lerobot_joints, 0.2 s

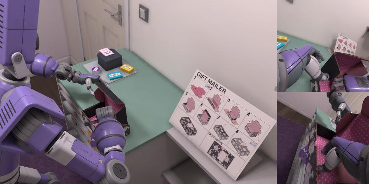R joints 65 43 -65 122 46 -59 3, 394 -25 818, 7 -2 -100, 41 91 1, 46, tips 15 16 124, 21 77 125, 4 77 126, -13 78 122. L joints 48 68 -50 122 50 -11 79, 456 107 925, 6 -88 -47, -100 -4 -4, 48, tips 15 -15 124, 21 -78 125, 4 -78 125, -12 -79 121. Torso joints 422. Base. Camera -14 -875 1817, 45 63 -64, 82 -57 1
{"right_j1.pos": 64.6, "right_j2.pos": 42.6, "right_j3.pos": -65.5, "right_j4.pos": 122.1, "right_j5.pos": 46.0, "right_j6.pos": -59.1, "right_j7.pos": 3.2, "right_grip.pos": 48, "right_thumb_x.pos": 14.8, "right_thumb_y.pos": 16.4, "right_thumb_z.pos": 124.2, "right_index_x.pos": 20.8, "right_index_y.pos": 76.9, "right_index_z.pos": 125.4, "right_middle_x.pos": 3.9, "right_middle_y.pos": 77.4, "right_middle_z.pos": 125.5, "right_ring_x.pos": -12.7, "right_ring_y.pos": 77.5, "right_ring_z.pos": 121.7, "left_j1.pos": 48.3, "left_j2.pos": 67.7, "left_j3.pos": -49.5, "left_j4.pos": 121.7, "left_j5.pos": 50.1, "left_j6.pos": -11.3, "left_j7.pos": 79.0, "left_grip.pos": 50, "left_thumb_x.pos": 14.6, "left_thumb_y.pos": -14.6, "left_thumb_z.pos": 123.8, "left_index_x.pos": 20.6, "left_index_y.pos": -77.9, "left_index_z.pos": 125.2, "left_middle_x.pos": 3.9, "left_middle_y.pos": -77.7, "left_middle_z.pos": 124.9, "left_ring_x.pos": -12.5, "left_ring_y.pos": -78.7, "left_ring_z.pos": 121.5, "t1.pos": 422.4, "forward.pos": 0.0, "left.pos": 0.0, "turn_left.pos": 0.0}

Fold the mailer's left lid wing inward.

{"right_j1.pos": 63.8, "right_j2.pos": 42.7, "right_j3.pos": -66.1, "right_j4.pos": 120.8, "right_j5.pos": 45.5, "right_j6.pos": -58.2, "right_j7.pos": 2.2, "right_grip.pos": 49, "right_thumb_x.pos": 12.2, "right_thumb_y.pos": 14.5, "right_thumb_z.pos": 124.2, "right_index_x.pos": 21.8, "right_index_y.pos": 77.0, "right_index_z.pos": 126.3, "right_middle_x.pos": 3.8, "right_middle_y.pos": 77.6, "right_middle_z.pos": 125.6, "right_ring_x.pos": -12.9, "right_ring_y.pos": 77.4, "right_ring_z.pos": 121.8, "left_j1.pos": 48.3, "left_j2.pos": 67.1, "left_j3.pos": -49.1, "left_j4.pos": 121.7, "left_j5.pos": 49.6, "left_j6.pos": -11.8, "left_j7.pos": 79.5, "left_grip.pos": 54, "left_thumb_x.pos": 15.9, "left_thumb_y.pos": -10.7, "left_thumb_z.pos": 123.8, "left_index_x.pos": 20.6, "left_index_y.pos": -78.6, "left_index_z.pos": 125.3, "left_middle_x.pos": 3.9, "left_middle_y.pos": -77.5, "left_middle_z.pos": 124.8, "left_ring_x.pos": -12.4, "left_ring_y.pos": -78.0, "left_ring_z.pos": 121.7, "t1.pos": 421.9, "forward.pos": 0.0, "left.pos": 0.0, "turn_left.pos": 0.0}
